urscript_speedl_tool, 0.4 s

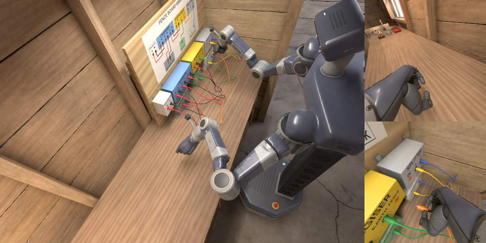R 94 848 1163, -51 86 -6, 40 30 86, 1, tips 18 35 106, 19 57 107, 6 45 63, -10 43 56, -22 42 51. L -151 933 491, -32 90 30, 69 0 72, 10, tips 18 -29 106, 17 -65 108, 7 -43 74, -10 -40 66, -21 -39 59. Base. Camera 1047, -13 81 58, 99 16 0

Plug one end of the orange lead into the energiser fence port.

speedl(in_tool([0.065, 0.010, 0.064, -0.02, 0.01, 0.05]), a=5) # right
rq_move(255) # right
set_thumb([-0.001, 0.003, -0.001]) # right
set_index([0.000, 0.000, 0.000]) # right
set_middle([0.000, 0.000, 0.000]) # right
set_ring([0.000, 0.000, 0.000]) # right
set_little([0.000, 0.000, 0.000]) # right
speedl(in_tool([0.000, 0.000, 0.000, 0.00, 0.00, 0.00]), a=5) # left
rq_move(227) # left
set_thumb([0.000, 0.000, 0.000]) # left
set_index([0.000, 0.000, 0.000]) # left
set_middle([0.000, 0.000, 0.000]) # left
set_ring([0.000, 0.000, 0.000]) # left
set_little([0.000, 0.000, 0.000]) # left
set_base([0.000, 0.000, 0.000])
